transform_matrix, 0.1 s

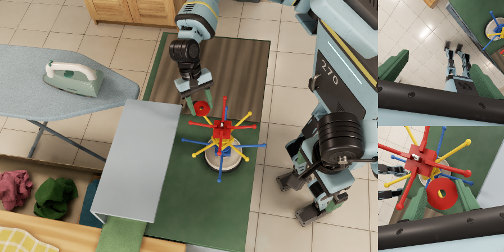R 508 -128 264, -1 48 -88, 100 3 1, 52. L 401 312 520, 0 0 -100, 0 -100 0, 110. Base. Camera 698 519 1323, -10 -49 -87, -93 37 -10
right matrix: -0.031 0.999 -0.010 0.508 0.879 0.032 0.475 -0.128 0.475 0.006 -0.880 0.264; gripper: 0.052
left matrix: 1.000 -0.001 0.001 0.401 -0.001 -1.000 0.000 0.312 0.001 0.000 -1.000 0.520; gripper: 0.110
base: 0.000 0.000 0.000

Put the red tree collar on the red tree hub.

right matrix: 0.037 0.999 0.026 0.487 0.879 -0.045 0.475 -0.085 0.475 0.005 -0.880 0.283; gripper: 0.042
left matrix: 1.000 -0.001 -0.001 0.401 -0.001 -1.000 0.000 0.312 -0.001 0.000 -1.000 0.519
